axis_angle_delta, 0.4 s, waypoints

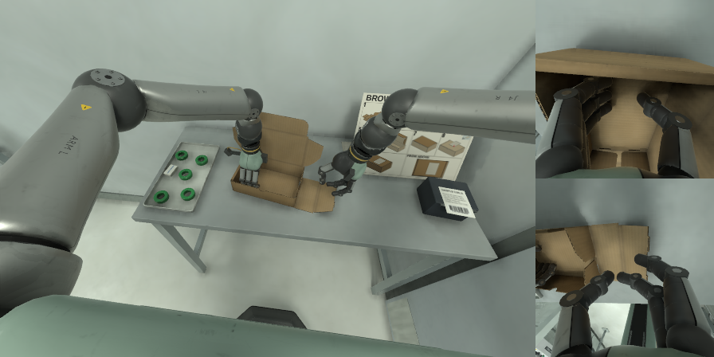R 553 -147 86, 5 25 -97, -20 -95 -26, 3, tips 0 -25 145, 23 23 149, 0 -4 142, -23 22 149. L 602 115 21, -1 -2 -100, 98 -19 0, 36, tips 0 27 145, 23 -26 146, 0 -26 147, -23 -26 147. Base. Camera 127 9 618, 62 7 -78, 12 -99 0

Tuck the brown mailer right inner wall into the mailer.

right position: -0.7 -4.3 -1.9; rotation: 0.98 -0.19 -0.01 8.3; gripper: 0.3; thumb: 0.0 0.0 0.0; index: 0.0 -0.1 0.0; middle: 0.0 -0.1 0.0; ring: 0.0 -0.2 -0.1
left position: -0.3 -0.2 -1.6; rotation: -0.94 0.24 -0.23 1.2; gripper: 4.2; thumb: 0.0 0.6 0.2; index: 0.0 -1.2 0.4; middle: 0.0 0.0 0.0; ring: 0.0 0.0 0.0
base: 0.0 0.0 0.0
